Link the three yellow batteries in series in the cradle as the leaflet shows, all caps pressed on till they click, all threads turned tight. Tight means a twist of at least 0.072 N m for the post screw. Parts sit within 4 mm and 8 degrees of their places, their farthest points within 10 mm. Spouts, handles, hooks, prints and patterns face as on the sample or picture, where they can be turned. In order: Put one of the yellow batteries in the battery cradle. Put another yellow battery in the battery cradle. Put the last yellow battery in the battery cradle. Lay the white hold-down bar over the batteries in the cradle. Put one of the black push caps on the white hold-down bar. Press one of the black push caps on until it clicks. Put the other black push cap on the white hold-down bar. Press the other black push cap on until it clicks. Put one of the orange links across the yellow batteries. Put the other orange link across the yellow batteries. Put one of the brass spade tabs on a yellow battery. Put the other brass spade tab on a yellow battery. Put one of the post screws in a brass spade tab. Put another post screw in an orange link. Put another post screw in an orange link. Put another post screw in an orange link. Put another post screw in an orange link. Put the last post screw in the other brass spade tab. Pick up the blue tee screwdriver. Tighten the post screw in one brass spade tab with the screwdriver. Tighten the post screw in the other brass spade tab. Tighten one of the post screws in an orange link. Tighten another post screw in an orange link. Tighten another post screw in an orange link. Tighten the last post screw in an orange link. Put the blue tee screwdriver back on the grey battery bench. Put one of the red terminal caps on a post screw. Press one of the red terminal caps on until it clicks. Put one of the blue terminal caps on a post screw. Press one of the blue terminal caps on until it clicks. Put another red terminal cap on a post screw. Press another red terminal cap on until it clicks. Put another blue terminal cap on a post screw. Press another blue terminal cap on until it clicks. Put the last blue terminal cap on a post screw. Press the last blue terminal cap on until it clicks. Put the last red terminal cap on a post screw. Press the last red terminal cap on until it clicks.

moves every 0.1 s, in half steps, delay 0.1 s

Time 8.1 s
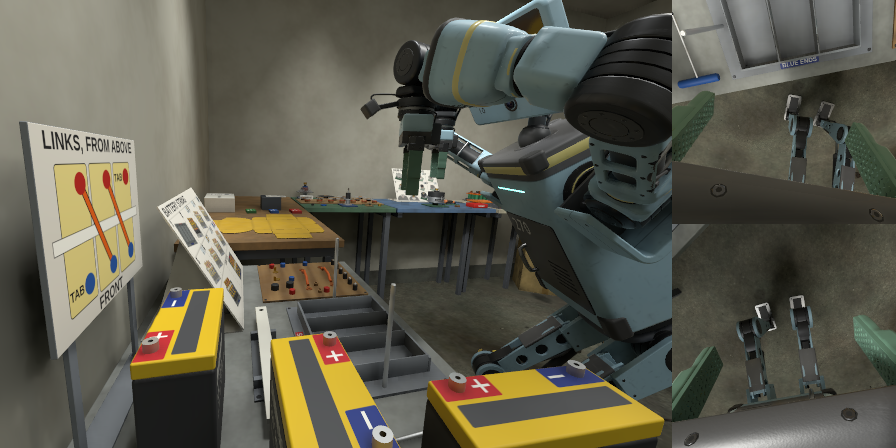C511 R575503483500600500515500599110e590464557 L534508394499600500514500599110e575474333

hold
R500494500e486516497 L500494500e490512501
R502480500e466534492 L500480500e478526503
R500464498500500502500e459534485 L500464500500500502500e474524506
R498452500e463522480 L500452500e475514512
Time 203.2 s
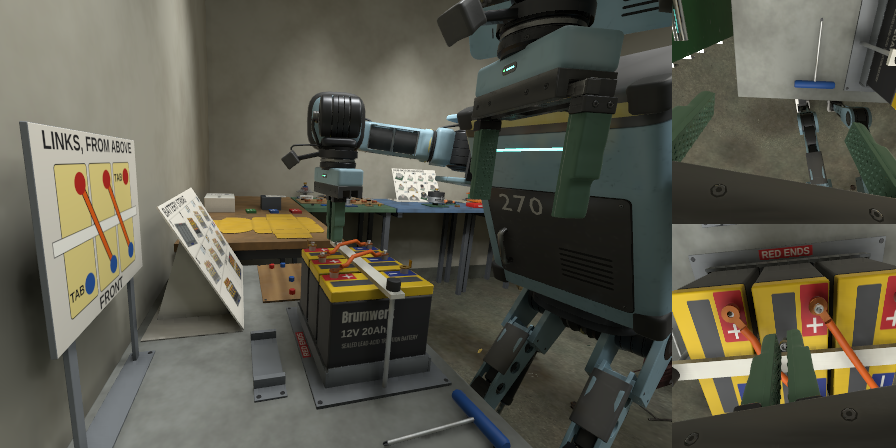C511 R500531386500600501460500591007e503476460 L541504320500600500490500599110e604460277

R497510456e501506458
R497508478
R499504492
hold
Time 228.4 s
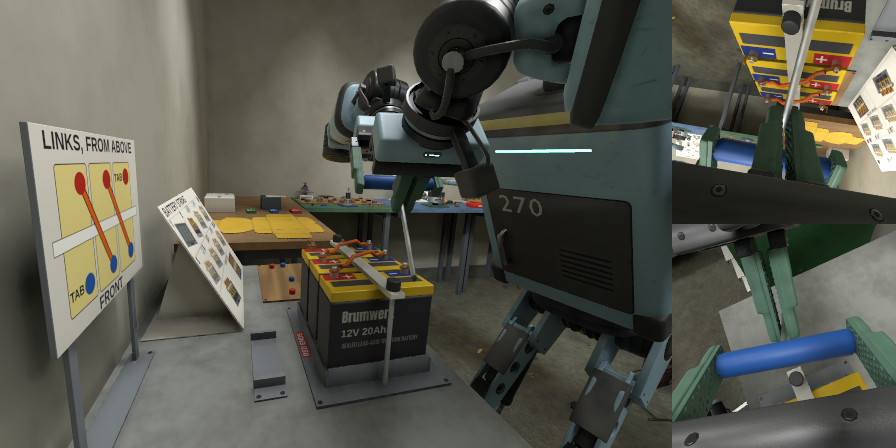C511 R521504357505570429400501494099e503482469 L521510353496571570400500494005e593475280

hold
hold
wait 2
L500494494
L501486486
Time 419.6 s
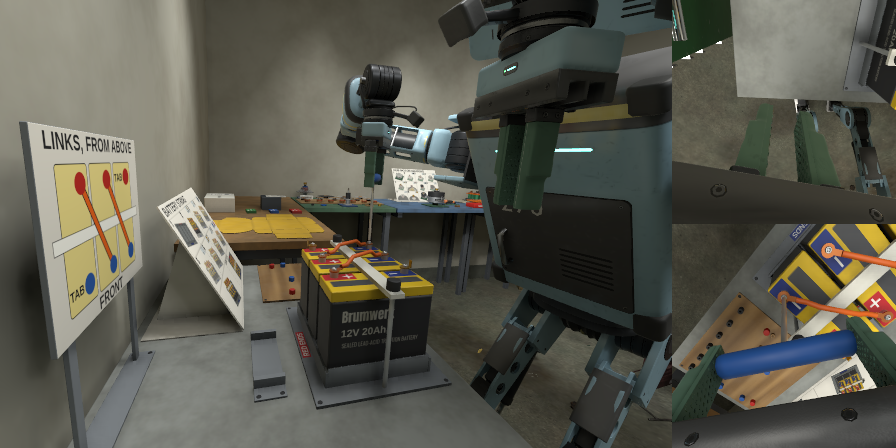C511 R522507428500600500449500414099e514473502 L541504320500600500490500599020e603463276

R498504498498618500500e506490506
R498504498500618500500
R498504498500618502500e506484506
R498504500500618502500
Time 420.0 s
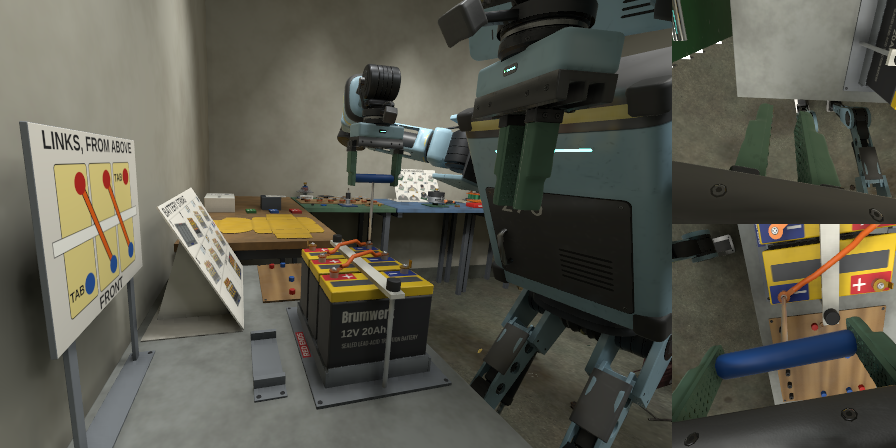C511 R521507428500600501401500484099e515470502 L541505320500600500490500599020e603464276

R498504500498618502500
R496504500498618502500
R496504500500618502500e505488508
R498504502500618502500
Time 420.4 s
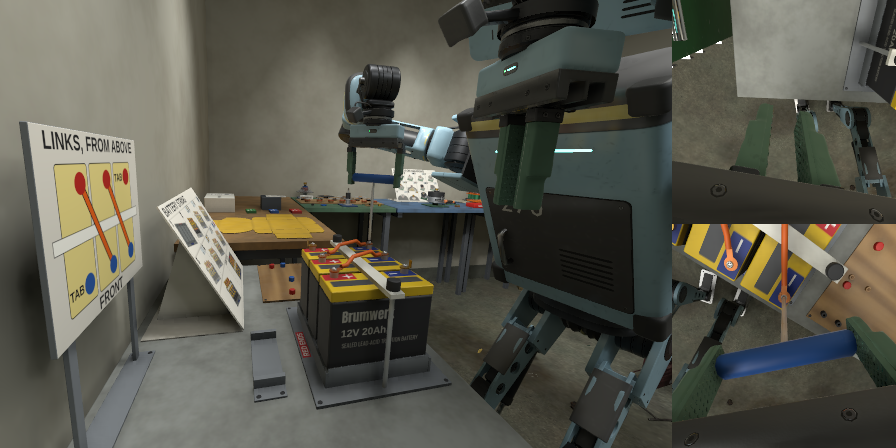C511 R521507428500600500424500565099e516468503 L541504320500600500490500599020e603464276

R498504502500618502500
R498504502500618502500e506490506
R500504502500618502500
R500504502500614502500
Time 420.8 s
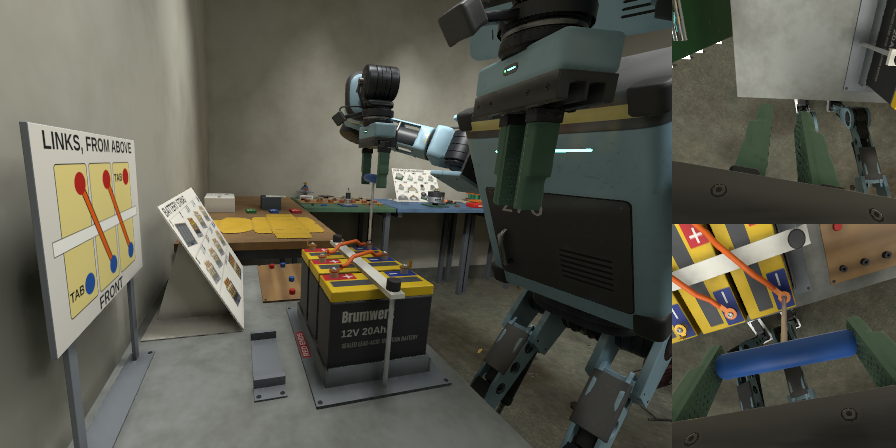C511 R521507428500600500502500600099e517465504 L541504320500600500490500599020e603464276

R500504502500594500500e506490504
R498504502500570500500
R500498500500538500500
R500492500500510500500
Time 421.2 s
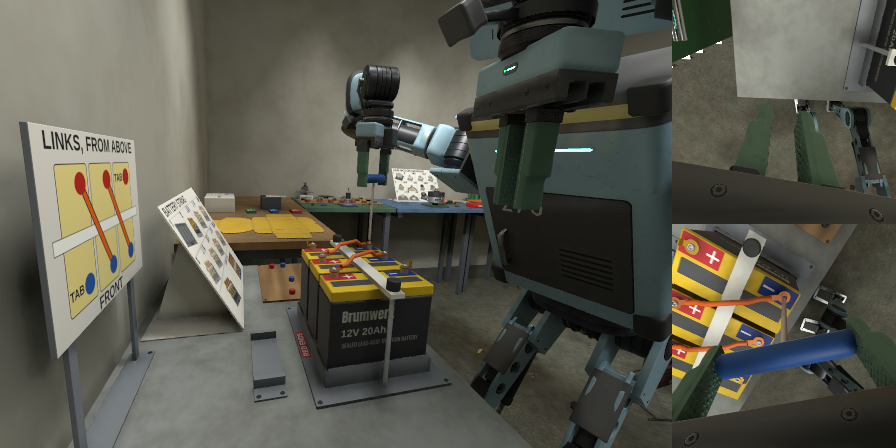C511 R521507428500600500560500580099e518464504 L541505320500600500490500599020e603464276

R500492500500478500500
R500496500500448500500
R498500500500418500500
R498500498500396500500e496506496
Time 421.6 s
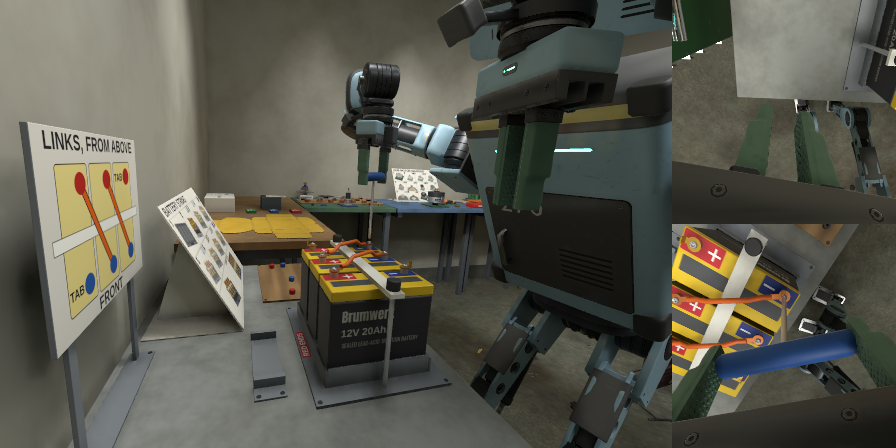C511 R521506428500600500538500593099e517465504 L541505320500600500490500599020e603463276

R498500498500388500500
R500498498500384500500
R500498498500384500500e494510496
R500500498500386500500
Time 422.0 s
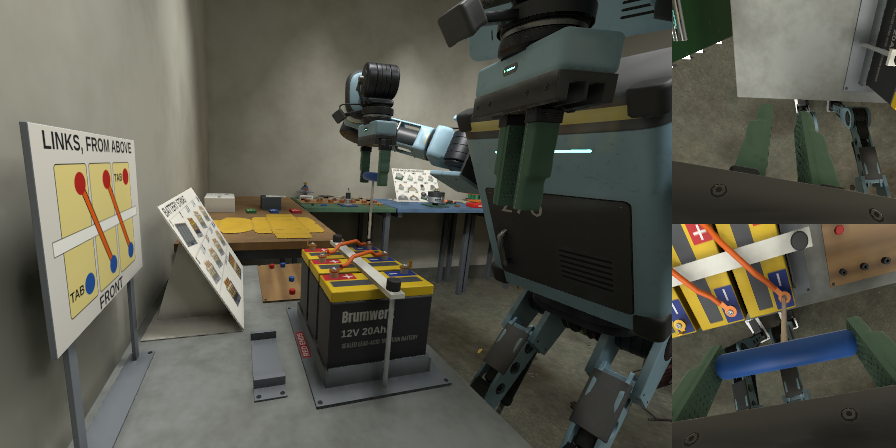C511 R521506428500600500455500589099e516467503 L541504320500600500490500599020e603464276

R500500498500384500500
R500500498500384500500e496506496
R502500500500384500500
R502500500500386500500
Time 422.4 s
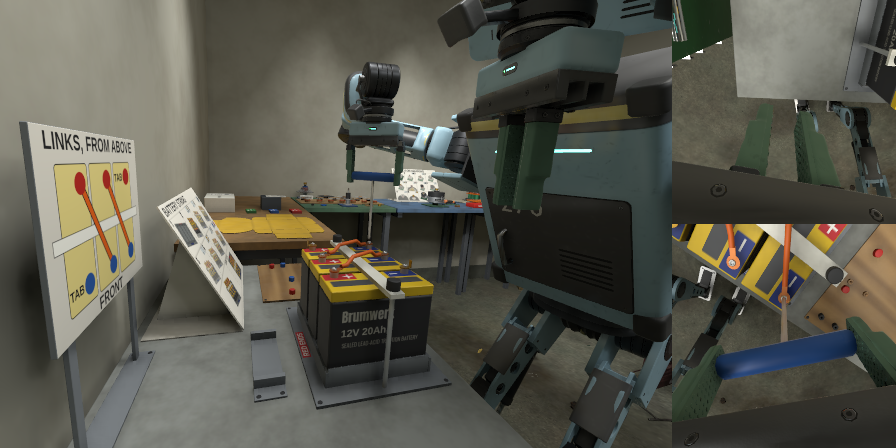C511 R521506428500600500403500523099e515469502 L541504320500600500490500599020e603463276

R502500500500386500500
R502500500500384500500e496510496
R502500500500384500500
R502500500500384500500
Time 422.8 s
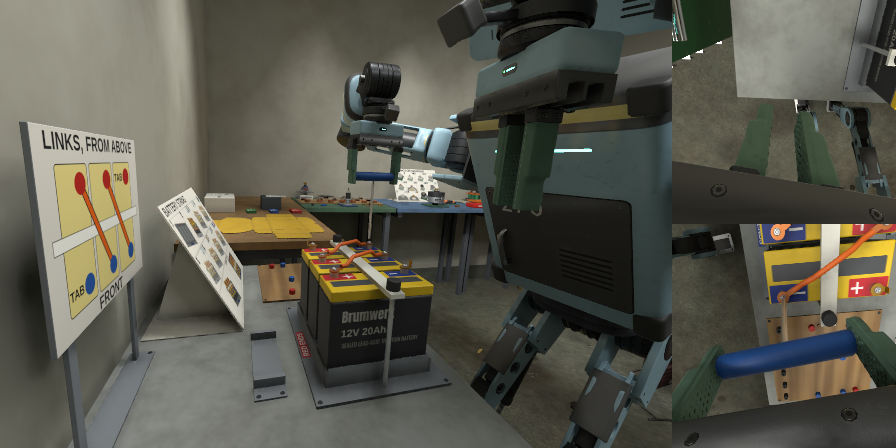C511 R521506428500600500420500440099e514472502 L541505320500600500490500599020e603464276

R500500500500384500500e496510496
R500500502500384500500
R502498502500384500500
R502500500500384500500e496510496
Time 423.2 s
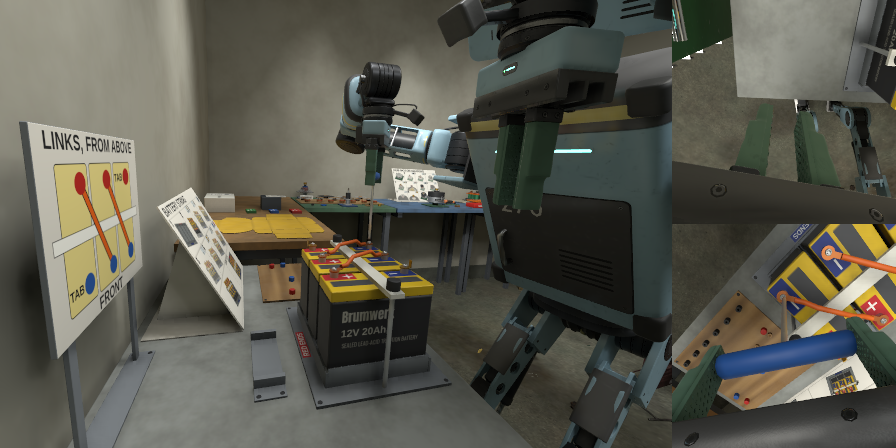C511 R522506428500600500495500400099e513475501 L541504320500600500490500599020e603464276

R500500500500384500500
R500500502500388500500
R500500502500408500500e498510500
R500500502500434500500
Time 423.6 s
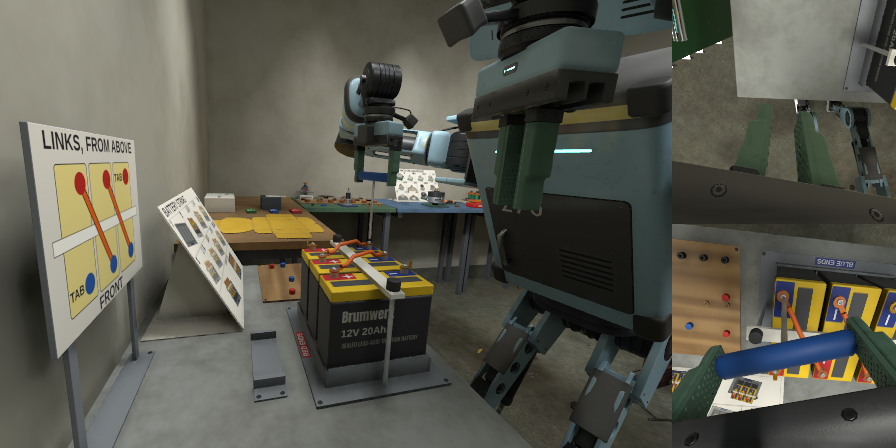C511 R522506428500600500571500430099e512478500 L541505320500600500490500599020e603464276

R500506500500464500500
R500512500
hold
R500504500
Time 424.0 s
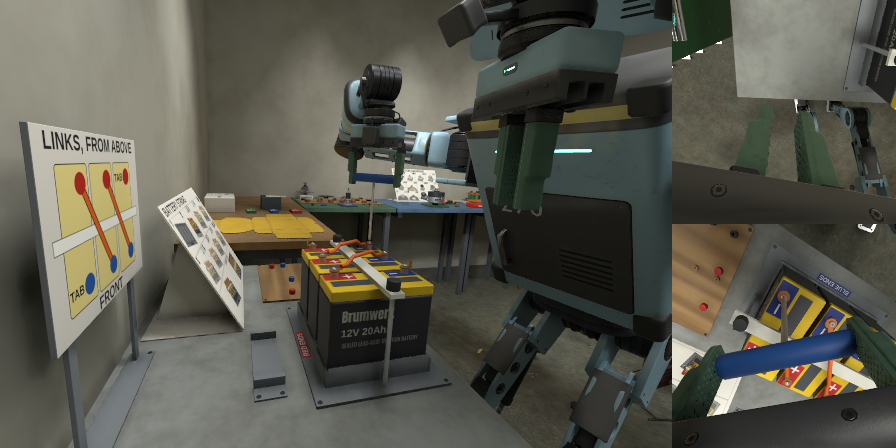C511 R522508428500600500586500448099e512479500 L541505320500600500490500599020e603464276

hold
hold
R500504500500526500500
R500504500500554500500
R500504498500582500500e504486506
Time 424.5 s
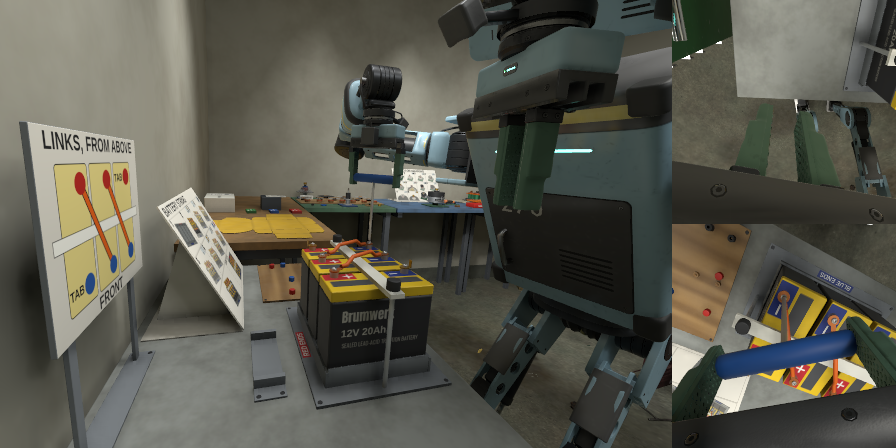C511 R522508428500600500574500433099e512478500 L541505320500600500490500599020e603464276

R500504498500606500500
R500504498498616500500
R500504498498616500500
R498504498498618500500e504488504
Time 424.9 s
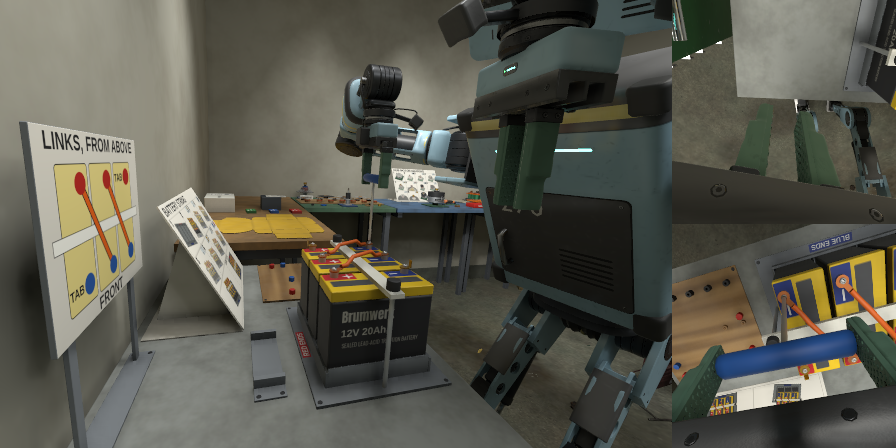C511 R522508428500600500501500400099e513476501 L541505320500600500490500599020e603464276

R498504498498618500500
R498504498498618500500
R498504498498618500500e506488504 Le500502500
R498504498498618500500
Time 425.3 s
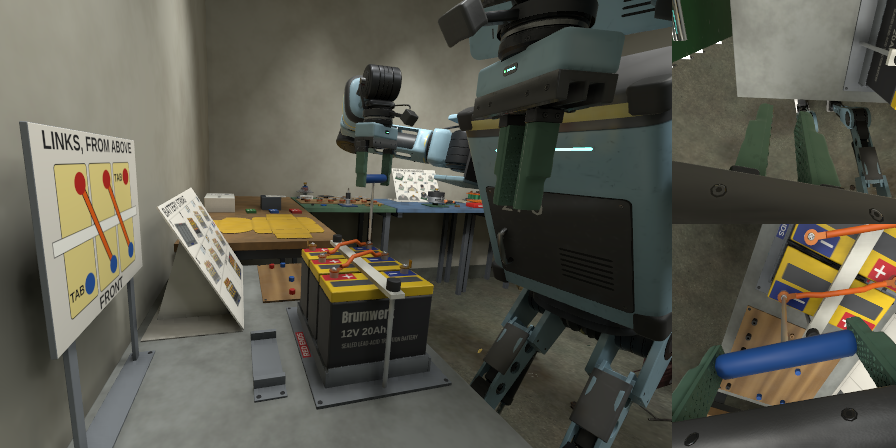C511 R522508428500600501424501435099e514473501 L541505320500600500490500599020e603463276

R498504498498616502500
R498504498500616502500e504488504
R496504498498616500500
R496504500498618502500
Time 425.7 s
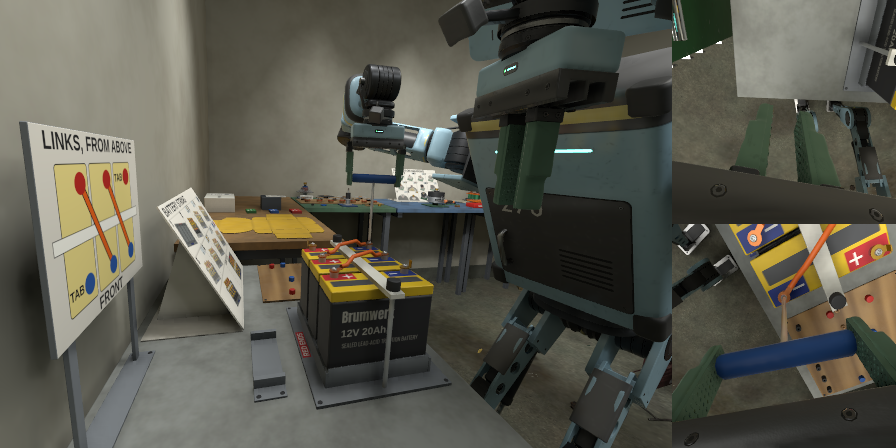C511 R521508428500600500401500517099e515471502 L541504320499600500490500599020e603463276

R498504500500618502500e505488508
R498504500500616502500
R498504502500618502500
R498504502500618502500e506490506
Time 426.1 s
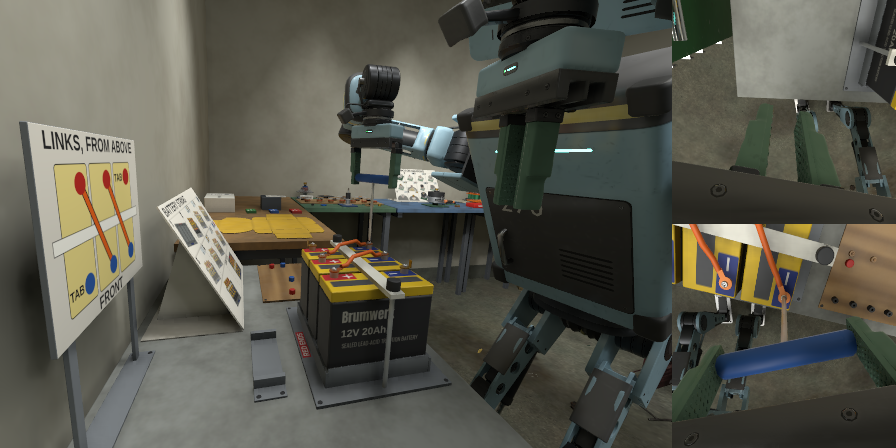C511 R521508428500600500450500587099e516468503 L541505320500600500490500599020e603463276

R498504502500618502500
R500504502500618502500e507486509
R500504502500612502500
R500504502500594502500
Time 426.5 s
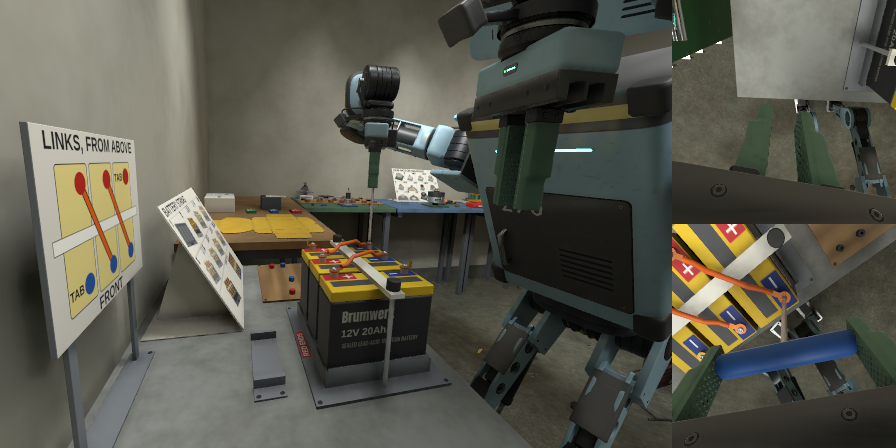C511 R521508428500600500533500594099e517466504 L541505320500600500490500599020e603463276

R500504500500570500500
R498498500500538500500
R498492500500510500500
R500492500500478500500
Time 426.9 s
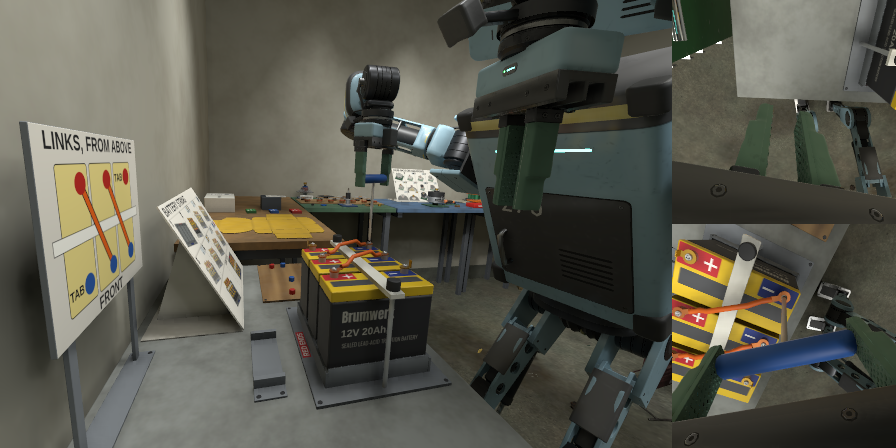C511 R521507428500600500561500580099e517465504 L541505320500600500490500599020e603463276

R500496500500450500500
R500500500500420500500e498504498
R498500500500396500500
R498498498500386500500
